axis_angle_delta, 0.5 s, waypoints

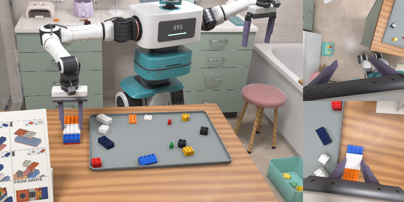R 303 -571 44, 1 -1 -100, -36 -93 1, 57. L 362 290 296, 0 0 -100, 0 -100 0, 128. Base. Camera 1511 -936 838, -75 45 -48, 49 87 5

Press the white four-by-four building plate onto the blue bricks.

right position: 0.1 -0.2 -0.2; rotation: -0.43 -0.90 0.00 0.1; gripper: 6.7
left position: 0.1 -0.2 0.1; rotation: 0.84 0.53 -0.01 0.2
base: 0.0 0.0 0.0
